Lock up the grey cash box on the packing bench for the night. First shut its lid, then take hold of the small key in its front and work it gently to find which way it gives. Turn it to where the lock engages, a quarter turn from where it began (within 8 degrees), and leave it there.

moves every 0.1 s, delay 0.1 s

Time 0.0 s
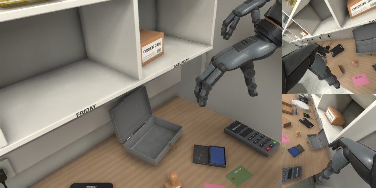C531 R592570463500600499400500500096t517487622i529606624m506607625r482607621e667594474 L545569361500600501600500500096t517513622i529394623m506393625r482393621e608537281

hold
R500502500 L500502500
R500507500e500508500 L500507500e500508500
R500515500e499515500 L500515500e500516500
R500521500e500521500 L500521500e500520500
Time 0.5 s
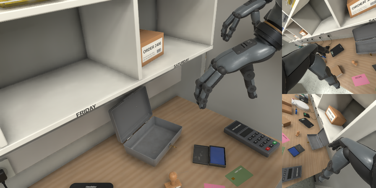C531 R592572463500600499400500500096t517487622i529606624m506607625r482607621e668595474 L545572361500600501600500500096t517513622i529394623m506393625r482393621e608538281

R500525500e502524499 L500526500e500522499
R500525500e502524499 L500525500e500522499
R500521499e500521500 L500521500e500521500
R500520499e500520500 L500519500e500521500
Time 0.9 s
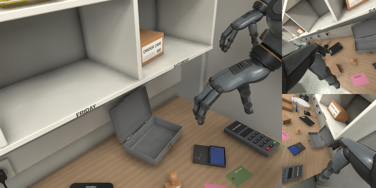C531 R592583463500600499400500500096t517487622i529606624m506607625r482607621e668606473 L544583361500600501600500500096t517513622i529394623m506393625r482393621e608548280

R501520500e500520500 L501519500e500520500
R501520500e500520500 L500520500e500520500
R500520500e500520500 L500520500e500520500
R500519500e500519500 L500520499e500520500
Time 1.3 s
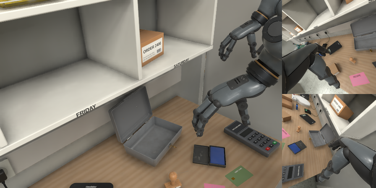C531 R592592463500600499400500500096t517487622i529606624m506607625r482607621e668615473 L544591361500600501600500500096t517513622i529394623m506393625r482393621e608557280

R500518500e500519500 L500519499e500519500
R500515500e499516501 L500515500e500518501
R500509500e497511502 L501509500e501514501
hold
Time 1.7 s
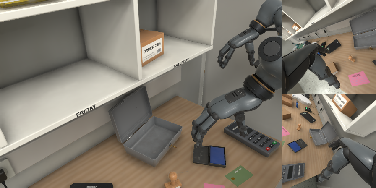C531 R592599463500600499400500500096t517487622i529606624m506607625r482607621e668623473 L544599361500600501600500500096t517513622i529394623m506393625r482393621e608565280

hold
hold
L500501500
R500501500
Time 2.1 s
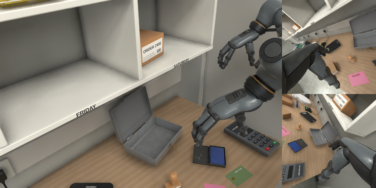C531 R592599463500600499400500500096t517487622i529606624m506607625r482607621e667624474 L545599361500600501600500500096t517513622i529394623m506393625r482393621e608567281

R498503496500501501500t500504501i500496501m500495500r500495500
R493508488501502504500t500510502i499490501m500489500r501490500e508503500
R487514481502504507500t500510501i499489501m500488500r501488500e510506499
R480518476503505509500i499489500m500488500r501489500
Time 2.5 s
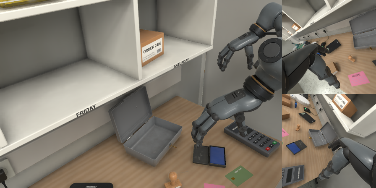C531 R589602460496600500400496502088t517494624i528598625m506599625r483599621e669624474 L545599361500600501600500500096t517513622i529394623m506393625r482393621e608567281

R472519473503506510500t500504500i500496500m500495500r500495500
R467519473503507511500t500505500i500497500m500496500r500496500
R463518475503507512500m500499500
R460516477503507512500t500509501i500495500m500497500
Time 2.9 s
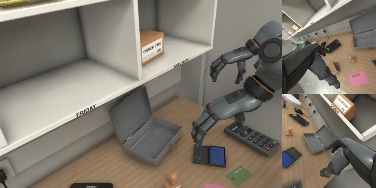C531 R577609451484599506402484511075t517500624i528591625m506591625r483592621e670627473 L545599361500600501600500500096t517513622i529394623m506393625r482393621e608567281

R458515480503507512500t500502500i500499500m500499500
R457514483503507512500
R455512485503507512500
R454510487503507512500
